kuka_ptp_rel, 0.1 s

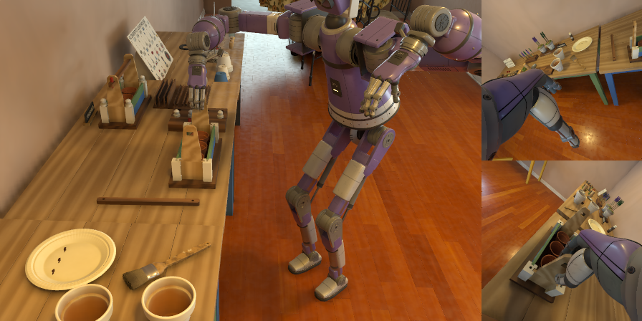R joints 108 68 -86 108 98 -53 -21, 495 -219 973, 1 -1 -100, 56 83 0, 23, tips 11 29 124, 21 67 125, 4 67 125, -12 68 122. L joints 91 112 -35 116 106 -78 12, 342 442 1192, 0 0 -100, -100 0 0, 96, tips 15 12 123, 21 -106 124, 4 -106 125, -13 -107 122. Torso joints 432. Base. Camera 1213 1106 1663, -48 -70 -53, -83 55 1

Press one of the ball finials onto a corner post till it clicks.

R: PTP_REL {A1 0.89, A2 0.07, A3 0.84, A4 0.16, A5 0.58, A6 -1.44, A7 0.41}
R: GRIP(34.9)
R: SET_thumb({thumb_x 2.1, thumb_y -4.6, thumb_z 0.0})
R: SET_index({index_x 0.0, index_y 3.0, index_z 0.0})
R: SET_middle({middle_x 0.0, middle_y 3.0, middle_z 0.0})
R: SET_ring({ring_x 0.0, ring_y 3.0, ring_z 0.0})
L: PTP_REL {A1 0.04, A2 0.04, A3 -0.05, A4 0.00, A5 0.03, A6 0.02, A7 -0.04}
